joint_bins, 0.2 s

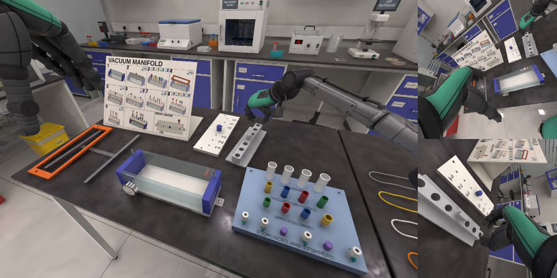R joints 92 25 -75 55 81 -53 -42, 744 -129 912, 35 -21 -91, 47 88 -2, 28, tips 15 25 125, 24 68 125, 6 68 125, -10 40 66, -21 39 60. L joints 122 69 -59 131 96 -106 61, 368 210 1159, 1 0 -100, -100 0 -1, 96, tips 15 12 123, 21 -106 124, 4 -106 125, -13 -107 122, -28 -104 102. Torso joints 196. Base. Head 5 27. Camera 173 7 1255, 78 7 -62, 8 -100 -1

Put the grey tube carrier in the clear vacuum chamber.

131 138 118 153 124 131 148 74 128 128 128 128 128 128 128 128 128 128 128 128 128 128 128 128 128 128 128 128 128 128 255 128 128 128 128 128 128 128 128 128 128 128 128 128 128 128 128 128 128 128 128 128
